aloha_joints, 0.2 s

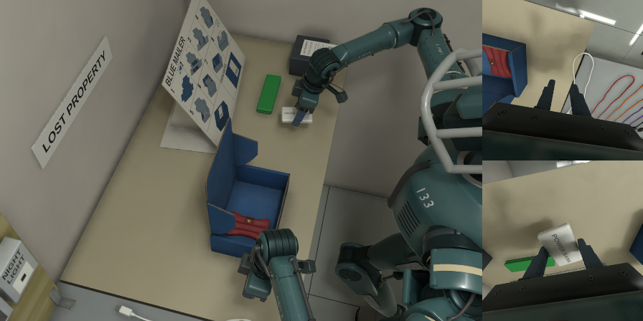R joints 83 78 -86 121 -102 77 -139, 416 -338 82, 24 1 -97, -6 100 0, 58. L joints 103 59 -98 124 86 -84 65, 416 225 138, 21 0 -98, 0 100 0, 30. Torso joints 332. Base. Camera 332 637 1150, 15 -58 -80, -97 -25 0
[1.798, 1.035, -1.709, 2.156, 1.508, -1.462, 1.126, 0.27, 1.441, 1.362, -1.508, 2.108, -1.784, 1.348, -2.434, 0.52, 0.332, 0.000, 0.000, 0.000]

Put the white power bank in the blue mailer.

[1.798, 1.035, -1.708, 2.156, 1.509, -1.461, 1.125, 0.27, 1.450, 1.233, -1.491, 2.155, -1.808, 1.415, -2.258, 0.48, 0.332, 0.000, 0.000, 0.000]
